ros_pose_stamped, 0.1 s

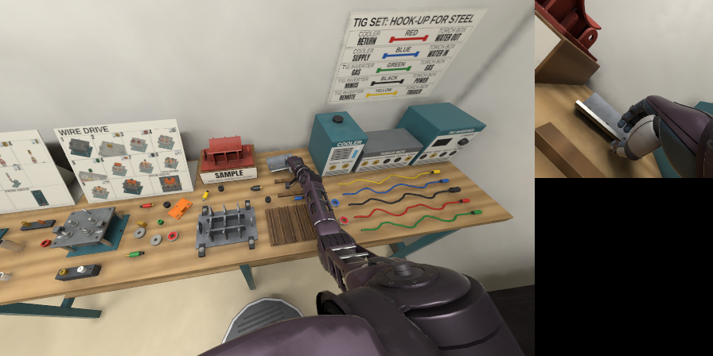R 633 -307 31, 53 -3 -85, 85 -4 53, 22, tips 13 22 105, 17 56 105, 3 57 105, -10 57 102, -24 59 92. Base. Head -19 50. Camera 124 -28 637, 61 -21 -77, -33 -94 0
pose: {position: {x: 0.6335, y: -0.3068, z: 0.0306}, orientation: {x: 0.696, y: 0.663, z: 0.190, w: 0.200}}
gripper: {position: 0.0215}
thumb: {thumb_x: 0.0127, thumb_y: 0.0223, thumb_z: 0.1047}
index: {index_x: 0.0175, index_y: 0.0563, index_z: 0.1051}
middle: {middle_x: 0.0033, middle_y: 0.0567, middle_z: 0.1051}
ring: {ring_x: -0.0101, ring_y: 0.0572, ring_z: 0.1022}
little: {little_x: -0.0236, little_y: 0.0591, little_z: 0.0921}
base: {forward: 0.0000, left: 0.0000, turn_left: 0.000}
head: {pan: -0.333, tilt: 0.874}

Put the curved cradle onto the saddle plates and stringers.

pose: {position: {x: 0.6448, y: -0.3073, z: 0.0218}, orientation: {x: 0.696, y: 0.663, z: 0.190, w: 0.200}}
thumb: {thumb_x: 0.0128, thumb_y: 0.0222, thumb_z: 0.1048}
index: {index_x: 0.0174, index_y: 0.0564, index_z: 0.1051}
middle: {middle_x: 0.0033, middle_y: 0.0566, middle_z: 0.1051}
ring: {ring_x: -0.0101, ring_y: 0.0571, ring_z: 0.1022}
base: {forward: 0.0001, left: 0.0000, turn_left: 0.000}
